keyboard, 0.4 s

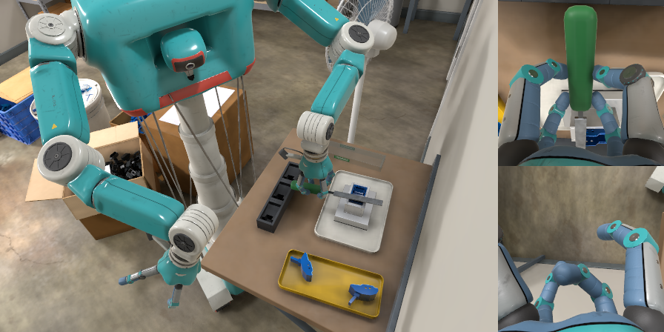R -239 691 316, -43 90 -7, 89 43 14, 72, tips 0 -102 102, 31 0 124, 0 -17 79, -32 0 123. L 110 737 600, 4 100 -3, -34 4 94, 33, tips 0 22 122, 24 0 122, 0 -24 122, -23 0 122. Base. Camera 813, -7 72 69, 99 10 0

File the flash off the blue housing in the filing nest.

L> a27 f5 w1 x15 thumb 1 1 1
